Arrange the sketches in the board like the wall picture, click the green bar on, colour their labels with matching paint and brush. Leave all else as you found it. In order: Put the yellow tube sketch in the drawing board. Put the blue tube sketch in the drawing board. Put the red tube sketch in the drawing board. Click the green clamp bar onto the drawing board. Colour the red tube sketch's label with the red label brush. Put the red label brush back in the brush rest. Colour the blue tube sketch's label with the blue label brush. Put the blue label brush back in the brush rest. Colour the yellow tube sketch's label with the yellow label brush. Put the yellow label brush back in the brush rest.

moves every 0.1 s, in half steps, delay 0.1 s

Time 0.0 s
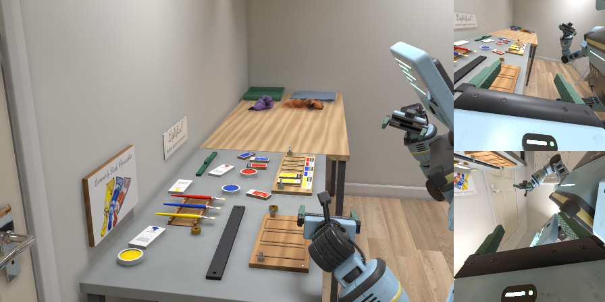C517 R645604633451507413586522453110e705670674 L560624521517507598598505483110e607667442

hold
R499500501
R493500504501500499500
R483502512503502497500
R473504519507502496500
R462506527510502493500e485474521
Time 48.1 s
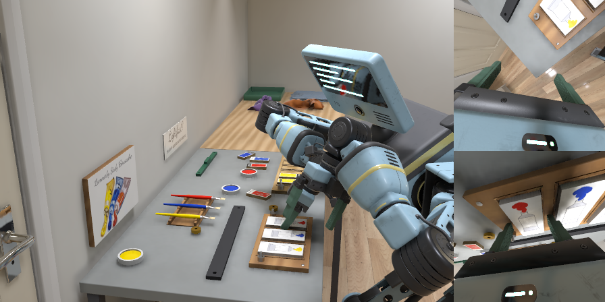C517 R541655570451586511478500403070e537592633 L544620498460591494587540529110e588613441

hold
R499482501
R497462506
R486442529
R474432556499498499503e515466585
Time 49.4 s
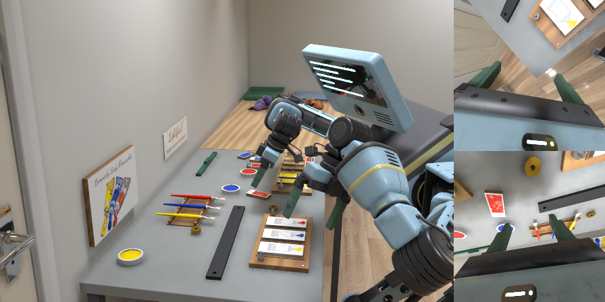C517 R520639617454589506479496402077e554595687 L544620498460591494587540529110e589613441

R449496615499500499500e573536577
R448498617e567538563
R448500617e563530550
R447502615
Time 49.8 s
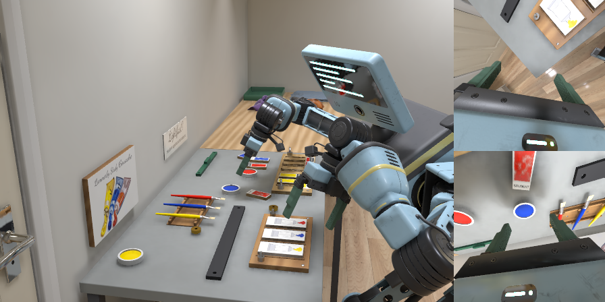C517 R509638643455589505479495402080e570602704 L544620498460591494587540529110e588613441

R447502615
R448504617501500501500
R448504617503500503500
R448506617504500504500
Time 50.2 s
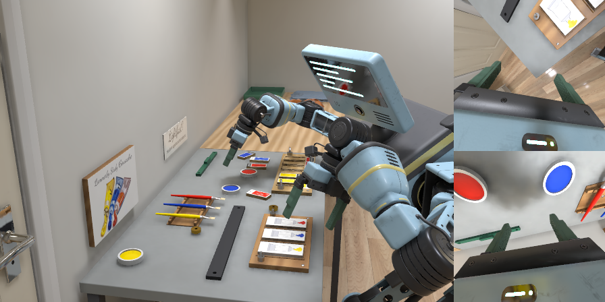C517 R498638669455589505479495402080e581608711 L544620498460591494587540529110e589613441

R449508615504500504500
R448508617504500504500
R448508617504500504500e497498497
R448508617504500504500e489492492
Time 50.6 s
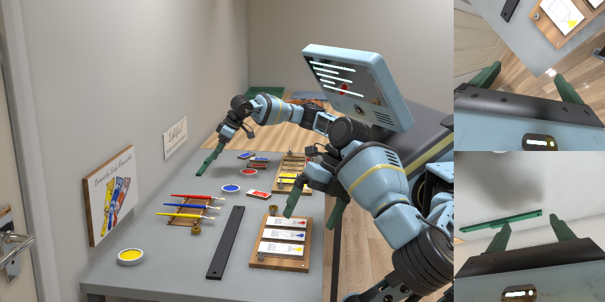C517 R487640695453588508479497402080e584611713 L544620498460591494587540529110e588613441

R448508611504500504500
R452508601504502504500
R467508568
R482508536
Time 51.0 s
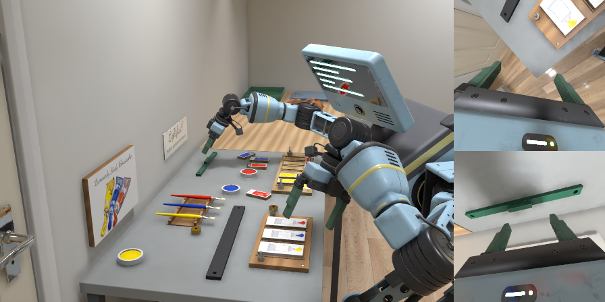C517 R477642718451587510479499402080e580610711 L544620498460591494587540529110e589612441

R492504511
R496502501
R499500499501500501500
hold
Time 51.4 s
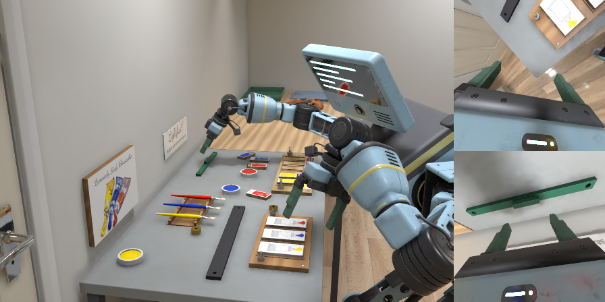C517 R476643721451587510479499402080e578610710 L544620498460591494587540529110e589612441

hold
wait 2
R499518499
R500536497501500499500
R501552499
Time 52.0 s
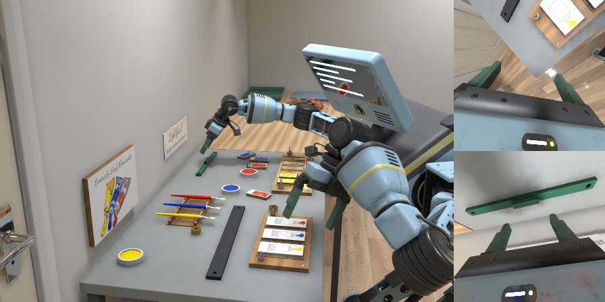C517 R475644721450586510479500402080e578610710 L544620498460591494587540529110e589612441

R501554499
R501540499
R500522500
R500508500
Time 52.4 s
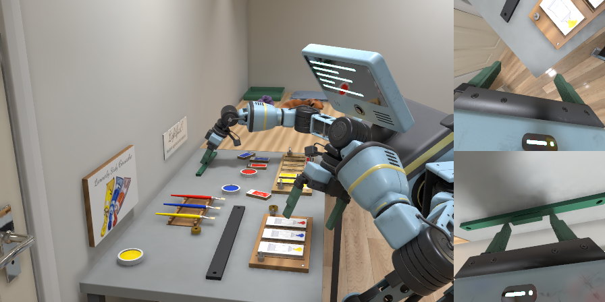C517 R475655720451587511478500402080e579613711 L544620498460591494587540529110e589612441

hold
R500504500500500497460
R500504500500500497460
R501504501501500499460
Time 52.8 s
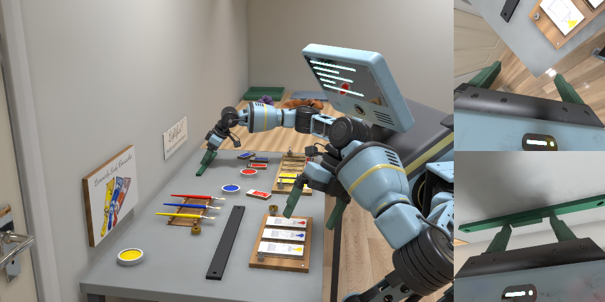C517 R475655720451587511478500402073e579613711 L544620498460591494587540529110e589612441

R500504500500500500460
R500504500501500499490
R500504500501500499490
R500504500501498499490
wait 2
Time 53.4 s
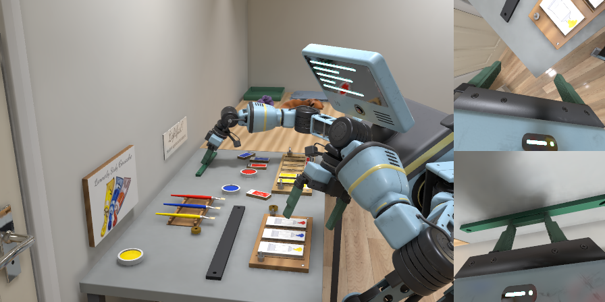C517 R475655720451587510479500402059e579613711 L544620498460591494587540529110e589612441

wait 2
R499492501
R500476500
R500446489
R502426472499500501500
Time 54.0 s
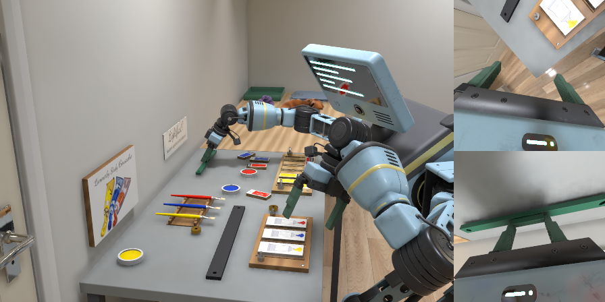C517 R476652720452587511479500402059e579613711 L544620498460591494587540529110e589612441

R509430439497500500500e501476499 Le500498500
R514444405496500499500
R518462384496500499500
R519480377496500499500
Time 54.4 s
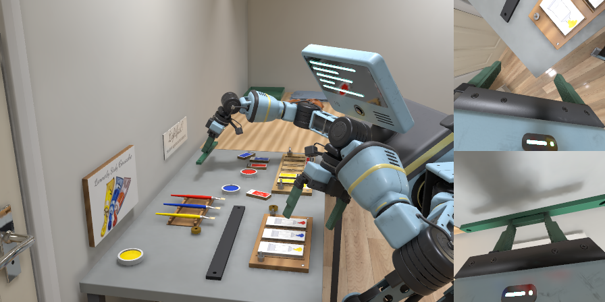C517 R478638704452587509479498402059e579608710 L544620498460591494587540529110e589612441

R519490374494498497500
R521490372494498497500e479482485
R522490371496498499500
R522490374496498499500
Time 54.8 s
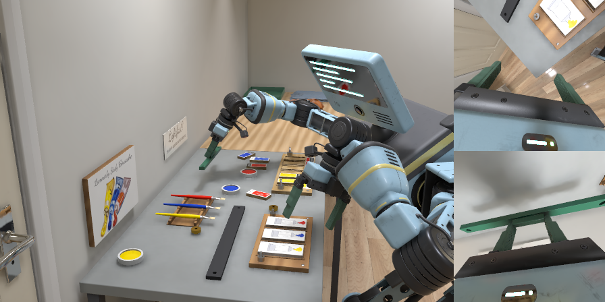C517 R482635677452588506480496402059e576606708 L544620498460591494587540529110e589612441

R526492375496500499500
R528494377496500499500
R531496376e456474460
R533498376e454474455
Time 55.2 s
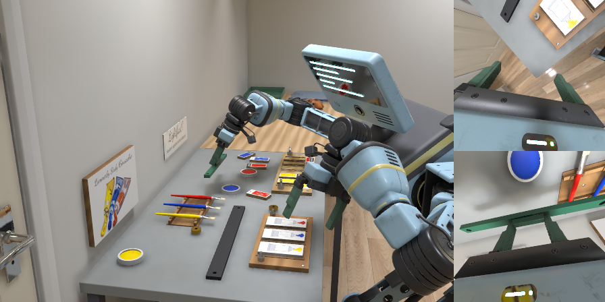C517 R488634649453588504480493402059e567603702 L544620498460591494587540529110e589612441

R535498378e451472447
R538502378
R541504381501500501500
R543506381
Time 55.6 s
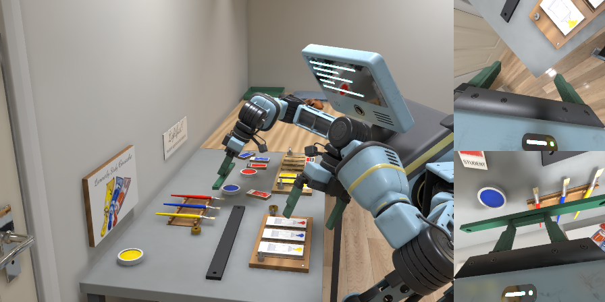C517 R496634622453588504480494402059e557597691 L544620498460591494587540529110e589612441

R545506382501500501500e452472414
R546508383501500501500e456470405
R548510385504502501500e459476399
R549512386504502501500e463484389
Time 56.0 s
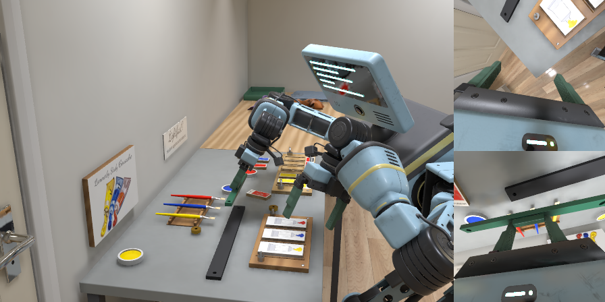C517 R506635596452587506480495402059e546591672 L544620498460591494587540529110e589612441

R551512385504500501500e471484383
R551512385504500501500e480488380
R549510386503500503500e491488374
R548512390503500503500
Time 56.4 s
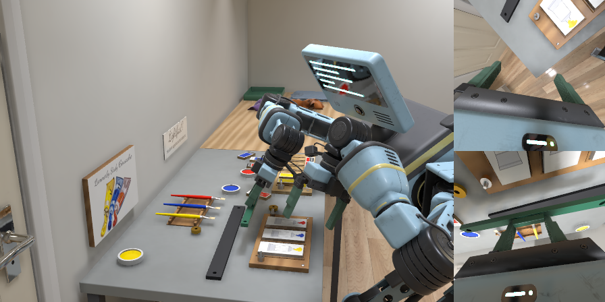C517 R517638571451587509479499402059e539588646 L544620498460591494587540529110e589612441

R538518412
R527526440501500501500
R514526471
R503518491
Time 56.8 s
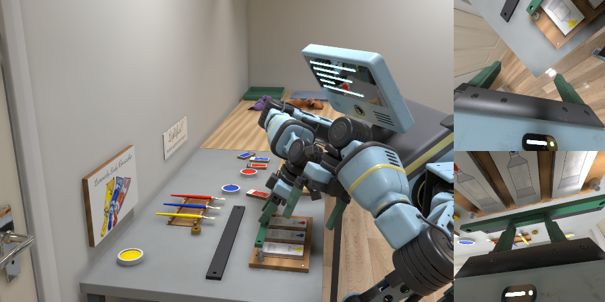C517 R524643554450586511478500402059e539588625 L544620498460591494587540529110e589612441

R500510500
hold
hold
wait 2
R500500500501500499500
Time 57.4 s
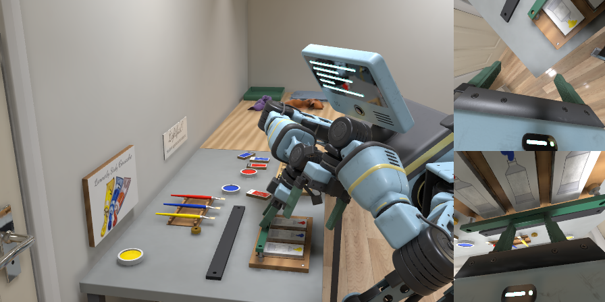C517 R524645554450586511478500402059e539590623 L544620498460591494587540529110e589612441

R500502497
R501506496500500497500
R501512499500500497500
R500516500
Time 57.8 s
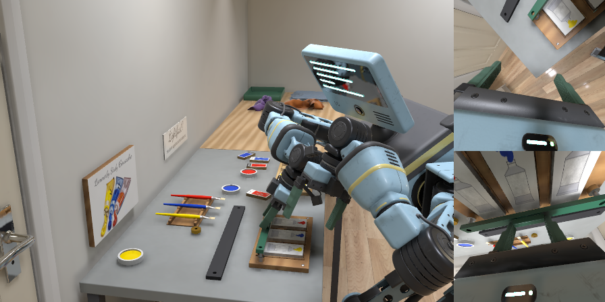C517 R524645553451586511478501402059e538590623 L544620498460591494587540529110e589612441

R500520500
R499526499
R499526499
R500526500
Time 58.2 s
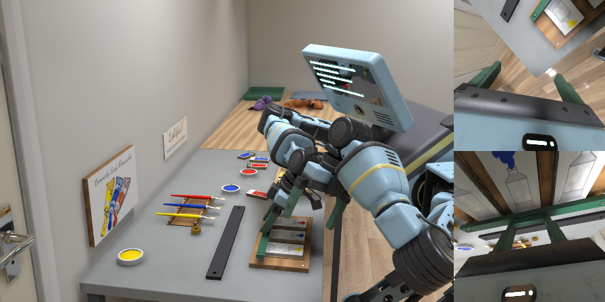C517 R524649553452587511478501402059e538592623 L544620498460591494587540529110e589612441

R499534499
R499538499
R499538499
R499540499
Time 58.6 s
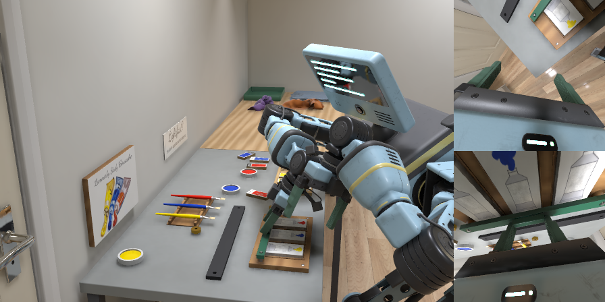C517 R525649554450586511478500402059e538593622 L545620498460591494587540529110e589612441

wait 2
R499534499
R499528499
R499516499
R497504497
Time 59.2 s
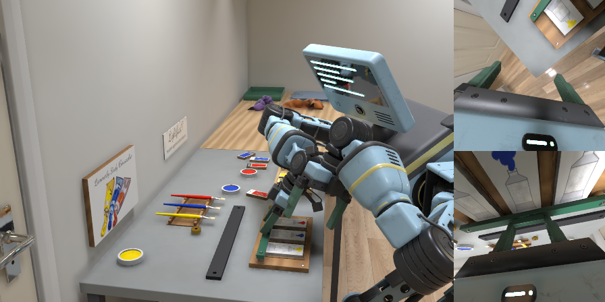C517 R525649554449585511478500402059e538593622 L545620498460591494587540529110e589612441

R497498497
R497494497
R497492497
hold
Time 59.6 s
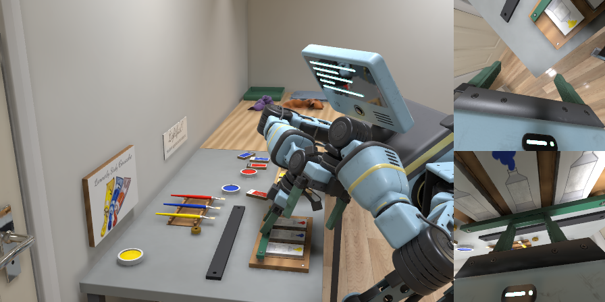C517 R525649554451587511478500402059e538593623 L544620498460591494587540529110e589612441

hold
R497496497
R497498497501500499517
hold
hold
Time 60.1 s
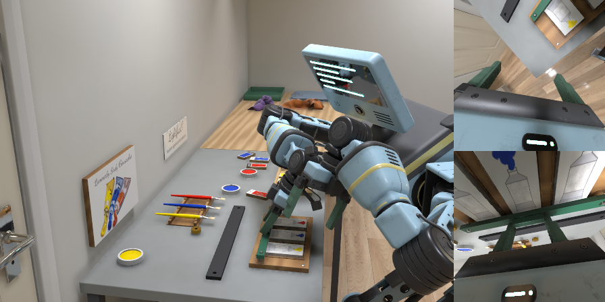C517 R524649553452587511478500402067e538593623 L544620498460591494587540529110e589612441

hold
R501500501
hold
hold
hold
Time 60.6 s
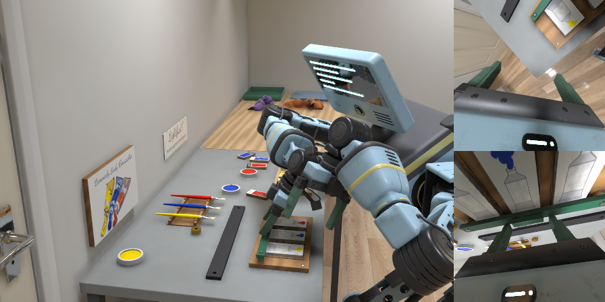C517 R524649553452587512478501402076e538593622 L544620498460591494587540529110e589612441

R500490500
R499476501501496501496e506480506
R489462511506484497500
R479458524511468494489
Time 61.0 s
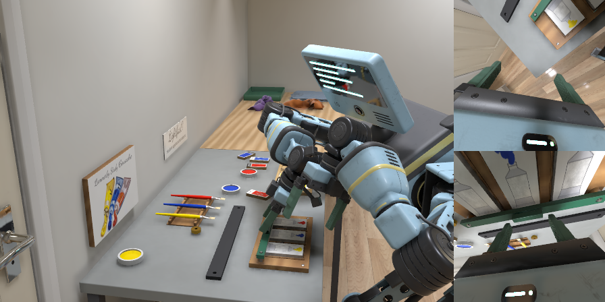C517 R524646554452587511481502402072e538591623 L544620498460591494587540529110e589612441

R467468540518448490500
R458482554524432487492
R454488559525426488500
R451490559525422491492
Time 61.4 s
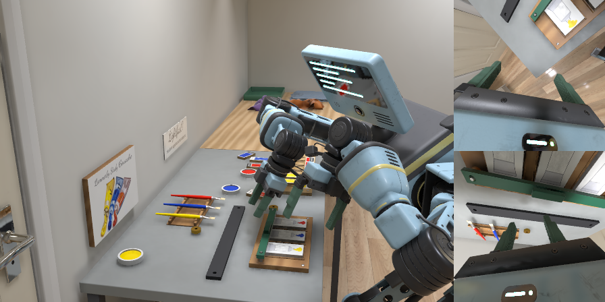C517 R516639563455589505523517404056e538588636 L544620498460591494587540529110e589612441

R451492559525420491500
R453492560524420493495e508508572
R453494560525422494500e512504568
R454496562525422494496
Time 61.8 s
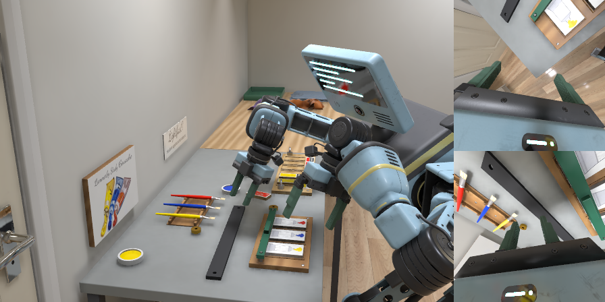C517 R506637576460592497573529438043e539591653 L544620498460591494587540529110e589612441

R456500560525420491500
R456500560525420491500
R456504560525420491500
R456506560522420491497
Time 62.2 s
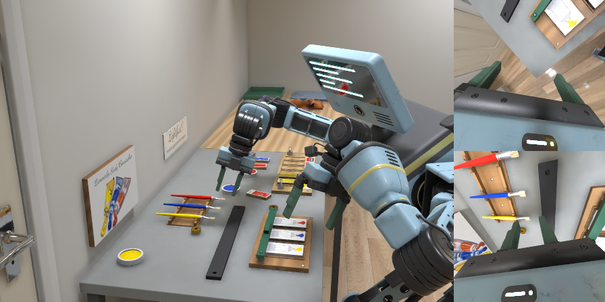C517 R496637590469595494595531495039e541594664 L544620498460591494587540529110e589612441

R456508560522420488500
R457510561522420488500
R459512560521420487500
R459514560518420484500e497508494
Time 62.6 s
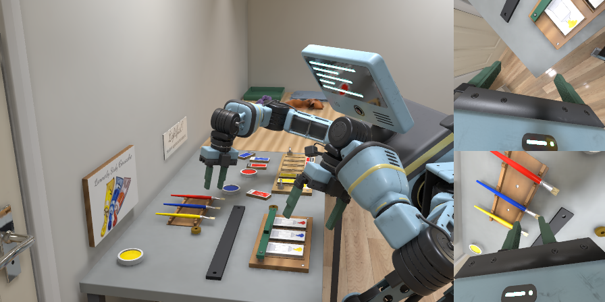C517 R487639603481598495582518555036e541598668 L544620498460591494587540529110e589612441

R459514560515420484500e494508489
R460512559512424484500e493506482
R465514550508434486500e490508479
R474516539505448489500
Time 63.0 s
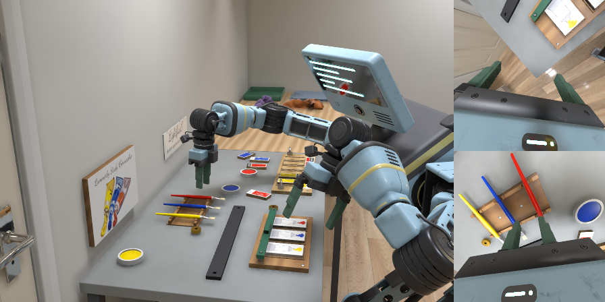C517 R478642616496600498540503592036e540600665 L544620498460591494587540529110e589612441

R485516521503468494500
R494514509
R499508501501498501500
hold
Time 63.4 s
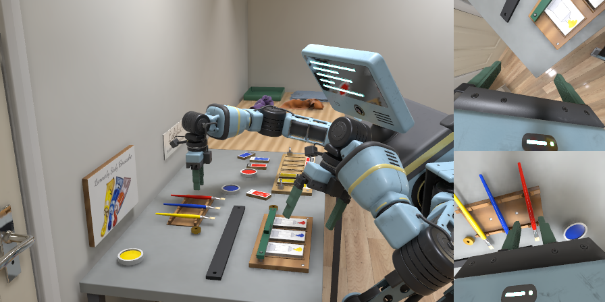C517 R475645620500600499521501598036e539602663 L544620498460591494587540529110e589612441

hold
hold
hold
R500518503
R503536506
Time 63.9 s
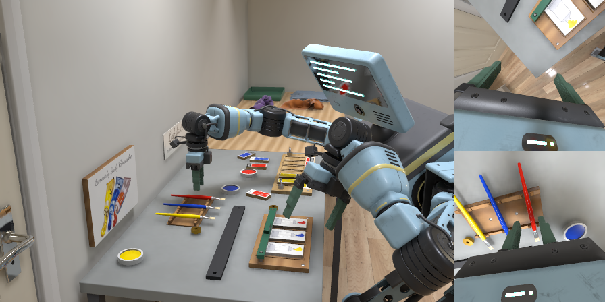C517 R475645620499600500521500598036e539602663 L544620498460591494587540529110e589612441

R503548506499502499500
R501548504
R501538501
R500520500
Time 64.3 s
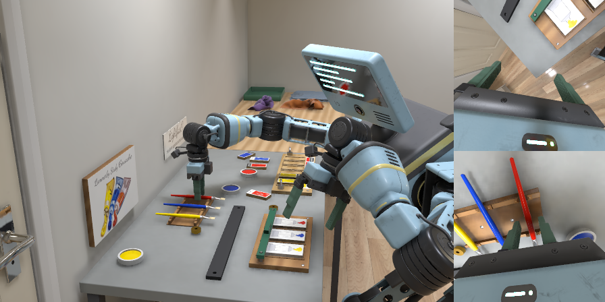C517 R476655621500600499522501597036e539606665 L544620498460591494587540529110e589612441

R500508500
hold
hold
R499500501500500500464
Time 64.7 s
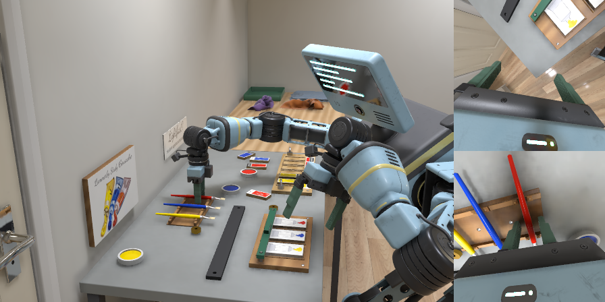C517 R476657621500600499522501597036e539608666 L544620498460591494587540529110e589612441

hold
hold
hold
hold
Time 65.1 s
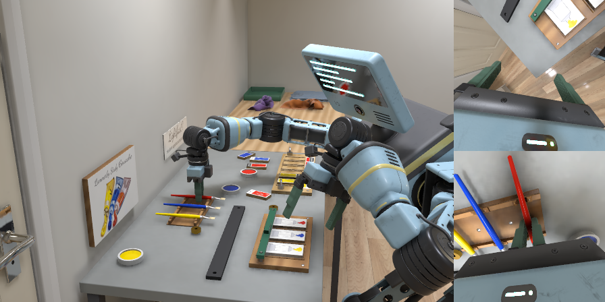C517 R475657621500600499522501597011e539608665 L544620498460591494587540529110e589612441

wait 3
R500486500
R501468501
R504442513503502503500
R512426534509504506500
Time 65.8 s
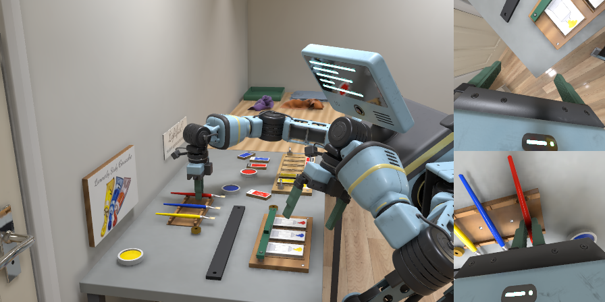C517 R475654621500600499522501597011e539606665 L544620498460591494587540529110e589612441

R525430569514508511500
R538448598519512515500
R544464615521516518500
R546470620523516519500e565482588
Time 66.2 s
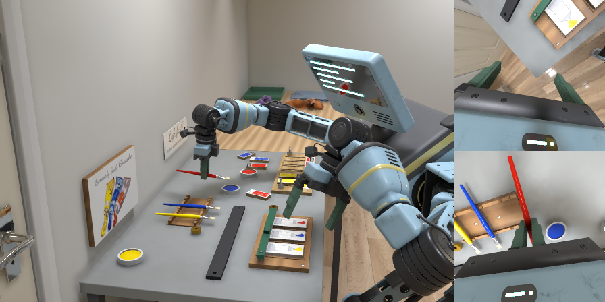C517 R481640635492599509528493596011e545599677 L544620498460591494587540529110e589612441

R546476620523514522500
R549480619523514522500
R549482619522514524500
R547486621522514524500
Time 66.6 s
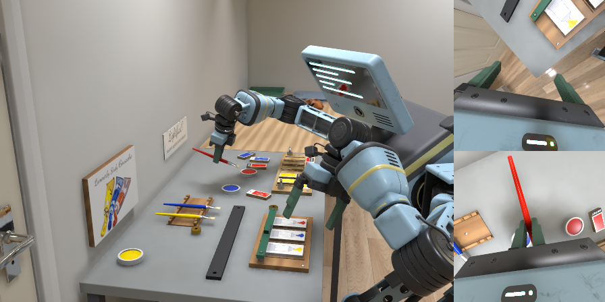C517 R491634662477593528541483590011e561598696 L544620498460591494587540529110e588613441

R547488621520514525500
R544492615519514524500
R534510586514510517500
R522528552509506511500
